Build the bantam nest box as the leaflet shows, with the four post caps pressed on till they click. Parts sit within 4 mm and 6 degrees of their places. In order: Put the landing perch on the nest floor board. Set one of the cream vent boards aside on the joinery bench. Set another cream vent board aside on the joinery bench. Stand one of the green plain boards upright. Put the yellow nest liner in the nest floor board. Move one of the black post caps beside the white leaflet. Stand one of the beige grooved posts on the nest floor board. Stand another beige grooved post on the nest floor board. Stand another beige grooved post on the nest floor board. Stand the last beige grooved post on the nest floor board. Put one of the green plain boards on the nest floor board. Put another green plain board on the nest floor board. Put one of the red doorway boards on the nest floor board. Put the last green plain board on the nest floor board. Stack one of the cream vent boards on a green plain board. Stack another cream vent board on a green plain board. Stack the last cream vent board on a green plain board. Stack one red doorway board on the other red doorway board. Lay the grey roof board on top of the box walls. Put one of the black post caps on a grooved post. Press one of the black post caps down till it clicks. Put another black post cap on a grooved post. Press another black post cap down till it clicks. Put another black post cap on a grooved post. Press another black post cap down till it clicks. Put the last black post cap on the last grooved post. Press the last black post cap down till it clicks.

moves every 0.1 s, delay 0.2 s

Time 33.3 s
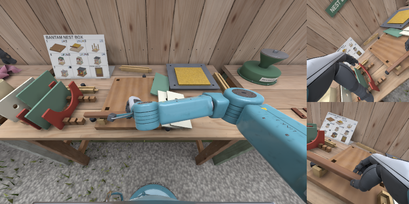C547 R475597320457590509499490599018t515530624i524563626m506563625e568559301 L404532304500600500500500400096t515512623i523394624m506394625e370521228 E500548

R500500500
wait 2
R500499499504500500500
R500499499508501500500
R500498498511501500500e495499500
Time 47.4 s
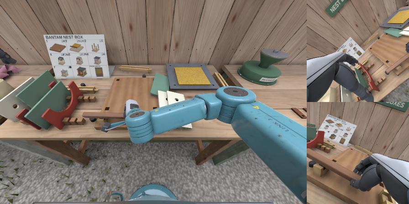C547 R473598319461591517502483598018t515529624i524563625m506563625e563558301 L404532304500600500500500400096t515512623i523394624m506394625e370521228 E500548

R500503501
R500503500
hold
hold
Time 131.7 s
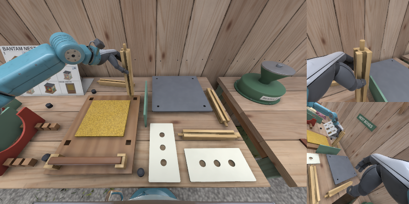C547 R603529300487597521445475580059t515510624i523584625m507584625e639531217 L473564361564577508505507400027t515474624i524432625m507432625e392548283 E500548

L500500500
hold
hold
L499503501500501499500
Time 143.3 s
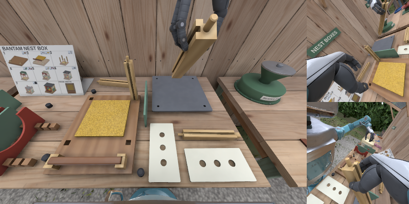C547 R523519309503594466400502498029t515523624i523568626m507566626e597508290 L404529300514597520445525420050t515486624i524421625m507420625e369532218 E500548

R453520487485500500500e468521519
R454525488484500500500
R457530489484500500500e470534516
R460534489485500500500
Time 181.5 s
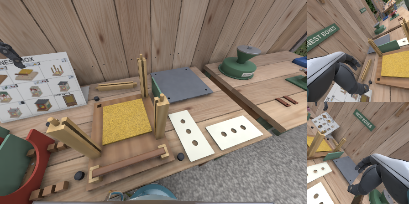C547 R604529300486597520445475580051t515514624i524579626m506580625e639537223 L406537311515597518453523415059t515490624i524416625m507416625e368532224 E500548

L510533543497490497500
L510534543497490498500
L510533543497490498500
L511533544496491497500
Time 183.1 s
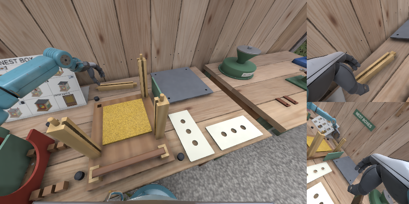C547 R604529300486597520445475580051t515514624i524579626m506580625e639537223 L424593381524597504507503400059t515490624i524416625m507416625e395551285 E500548

L506522514499497500500
L503513506
L501504502500499500500
hold
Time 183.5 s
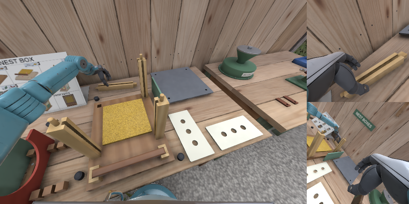C547 R604529300486597520445475580051t515514624i524579626m506580625e639537222 L428605392526597503515500401059t515490624i524416625m507416625e410555294 E500548

hold
L501506502501500500500
L502513503
L504517502
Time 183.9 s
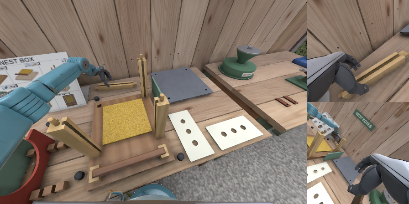C547 R604529300486597520445475580051t515514624i524579626m506580625e639537223 L428606392526597504515500401059t515490624i524416625m507416625e411555295 E500548

L504517502
L504516501
L503513501
L502508501
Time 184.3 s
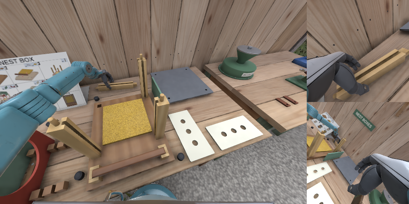C547 R604529300486597520445475580051t515514624i524579626m506580625e639537222 L429612393526597504515500401059t515490624i524416625m507416625e415557295 E500548

hold
hold
hold
Lt500493500i500506500m500506500
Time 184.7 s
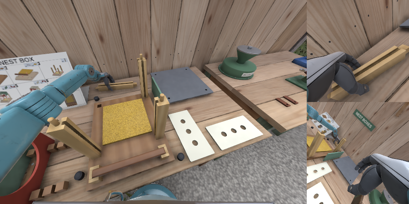C547 R604529300486597520445475580051t515514624i524579626m506580625e639537223 L430616394526597504515500401059t515490624i524416625m507416625e417559296 E500548

Lt500487500i500511500m500511500
Lt500487500i500512500m500512500
Lt500489500i500512500m500513500
Lt500498500i500505500m500506500
Lt500505500i499505500m500501500
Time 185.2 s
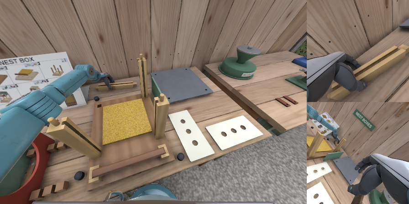C547 R604529300486597520445475580051t515514624i524579626m506580625e639537223 L430616394526597504515500401036t515479624i524427625m507428626e417559296 E500548

Lt501484496i499507498m499508497
Lt503465488i498515495m499516493
Lt505454479i497522491m499522489
Lt505456480m499521490
Li497524491m498522490
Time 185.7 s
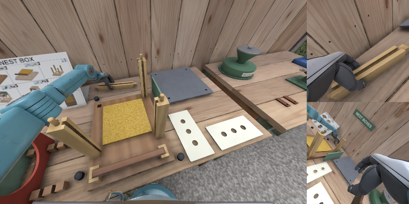C547 R604529300486597520445475580051t515514624i524579626m506580625e639537223 L430616394526597504515500401029t515477624i524432625m507433625e417559296 E500548

Lt505458481i497523492m498522491
L500497500t505461484i497521493m498520492
L500492499t504466487i498517495m498517494
L500486500t503472491i498514496m498514495
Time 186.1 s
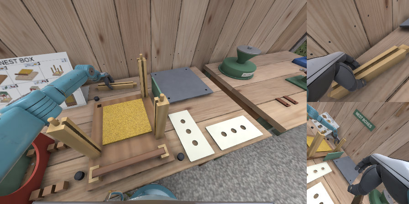C547 R604529300486597520445475580051t515514624i524579626m506580625e639537222 L430616394525597504515500401028t515476624i524433625m507433624e417559296 E500548

L500482500t503476493i499512497m499512496
L500480500t503480495i499510497m499510497e491489499
L500482499t502483495i499509497m499509497
L499487499t502482495i499511497
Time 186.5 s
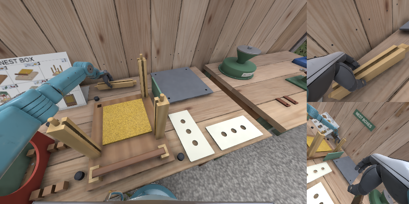C547 R604529300486597520445475580051t515514624i524579626m506580625e639537222 L430611394525597504515500401029t515476624i523432626m507433625e415557296 E500548

Lt502477493i499513496m499510496
Lt503469490i499517495m499514495
Lt504465488i498519494m499516494
Lt504465487
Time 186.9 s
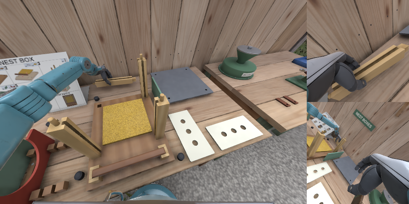C547 R604529300486597520445475580051t515514624i524579626m506580625e639537223 L430606393525597504515500401029t515477624i523432625m506434625e413554295 E500548

L500498500t504466488i498518494
L501489498502502503500t504468489i498517494m500515494
L501478494504505506500t504470490i498516495m500514495
L500467490506507509500t504471490i499515495m499513495
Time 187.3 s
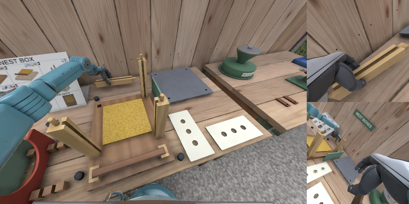C547 R604529300486597520445475580051t515514624i524579626m506580625e640537223 L430606393525597504515500401028t514476624i523432625m506434625e413554295 E500548

L500458487507509511500t503473491
L500453486508510512500t503474492i499514496m499512496
L500454485509510513500
L501457484509510513500t503475492i498513496e479481487
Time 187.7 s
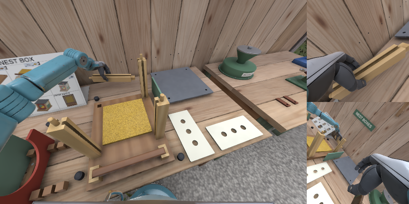C547 R604529300486597520445475580051t515514624i524579626m506580625e640537222 L430593390514599510505509401028t514477624i524433625m506434625e403550291 E500548

L501461484508511513500t503475493m499511496
L500467483508511514500
L500472483508511514500t503476493
L500477482508510513500
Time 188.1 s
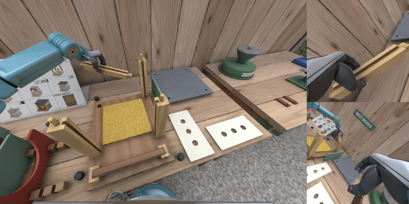C547 R604529300486597520445475580051t515514624i524579626m506580625e639537223 L429575384497597522488522403028t514476624i523432625m506433625e394543286 E500548

L500480481508510513500t504475493
L500486480508511513500t504474492i499514496m499512496
L500491480509511513500
L499496480509510513500
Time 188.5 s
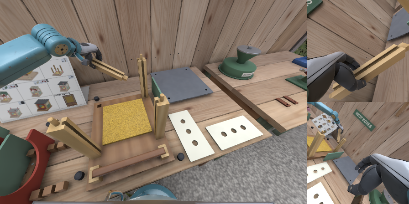C547 R604529300486597520445475580051t515514624i524579626m506580625e639537222 L429565377482592535468529410029t515477624i523432625m506434625e388540280 E500548

L499499479508510513500
L499500479508510514500
L499501479508511514500
L499502480508511513500
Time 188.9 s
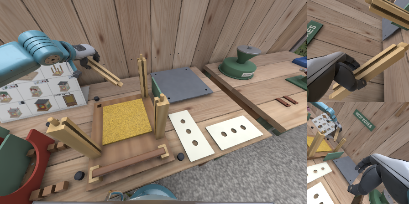C547 R604529300486597520445475580051t515514624i524579626m506580625e639537222 L428562369472582550449531420028t515477624i524432625m506434625e382540272 E500548

L499502481508510513500
L499501481509510513500t502475492m500511496
L499501481509510513500
L498502482508510513500
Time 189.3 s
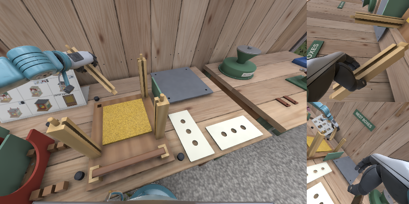C547 R604529300486597520445475580051t515514624i524579626m506580625e640537223 L427562361465568564432529433028t515477624i524432625m506434625e376541263 E500548

L498502483508510514500
L498502484508511514500
L498502485508511514500
L498502485508510513500
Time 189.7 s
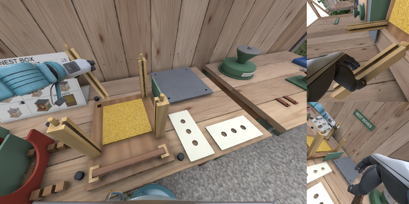C547 R604529300486597520445475580051t515514624i524579626m506580625e640537222 L427562354464552577418521447028t515477624i524432625m507434625e372541254 E500548

L498502486509510513500
L498505487508510513500
L498509489507509511500
L498515492505506508500
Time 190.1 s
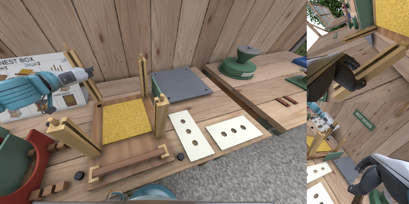C547 R604529300486597520445475580051t515514624i524579626m506580625e639537223 L426562348468535588408509463028t515477624i524432625m507434625e370540245 E500548

L499518495503504505500
L500513497
L500505499t503476493i498513496m499511496
hold
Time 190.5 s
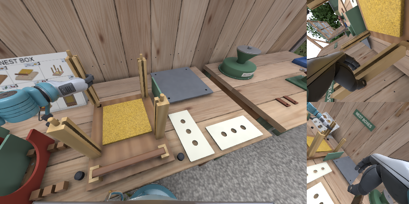C547 R604529300486597520445475580051t515514624i524579626m506580625e639537223 L426567345473524593404500473028t515477624i524432625m507434625e369540240 E500548

hold
L500501500502499500500
L500503500504499500500
L500504500505500501500
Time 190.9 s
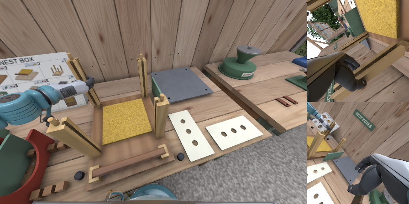C547 R604529300486597520445475580051t515514624i524579626m506580625e639537223 L426569344474524593404500473028t515477624i523432625m507434625e369541240 E500548

L500503500505500501500
hold
hold
L500500500
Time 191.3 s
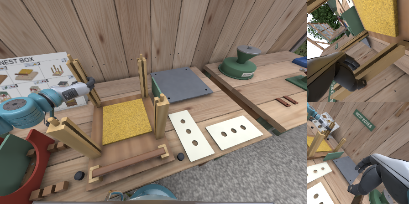C547 R604529300486597520445475580051t515514624i524579626m506580625e639537222 L426570344473518595404501472028t515477624i523432625m507434625e369542240 E500548

Lt502475493
hold
L499501499
L498502499
L498503499
L499503499
L499504500
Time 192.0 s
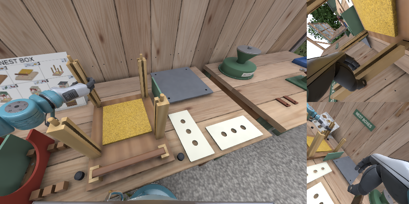C547 R604529300486597520445475580051t515514624i524579626m506580625e639537223 L425571344473517595404501472028t515477624i523432625m507434625e369542240 E500548

L500504500
L500504500
hold
hold
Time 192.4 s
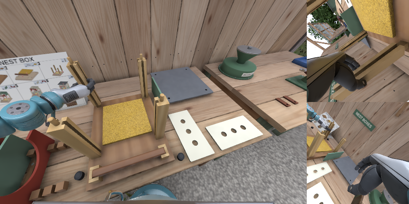C547 R604529300486597520445475580051t515514624i524579626m506580625e639537223 L425572344473517595404501472028t515477624i523432625m506434625e369542240 E500548

hold
Lt501475492
L501501500
L502507499500500501500
L503512499500500502500
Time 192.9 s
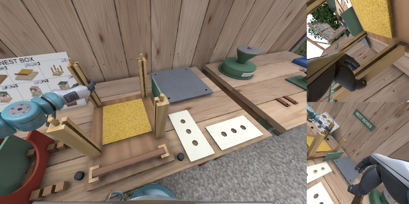C547 R604529300486597520445475580051t515514624i524579626m506580625e639537222 L425573344473517595404501472028t515477624i523432625m506434625e369542240 E500548

L502512500
L501509500
L500505500
hold
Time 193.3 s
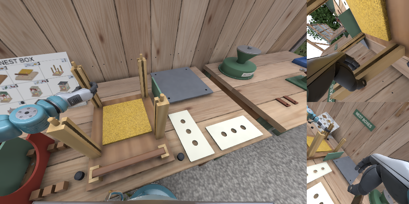C547 R604529300486597520445475580051t515514624i524579626m506580625e639537222 L426577344473517595404499472028t515476624i523432625m506434625e369544242 E500548

hold
Lt501477493i499513496m499510496
Lt500489498i500506499m500505499
Lt500501500i500499500m500499500
hold
Lt500501500i500498500m500498500
Lt500502500i500498500m500497500
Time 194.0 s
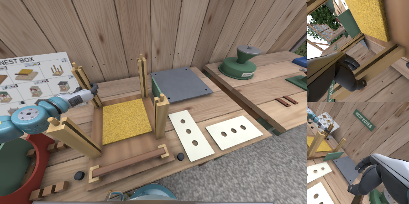C547 R604529300486597520445475580051t515514624i524579626m506580625e639537223 L426578344473517595404499472030t515478624i524431626m506434625e370544242 E500548

Lt500503500i500496500m500496500
Lt500508500i500491500m500488500
Lt500506500m500490500
hold
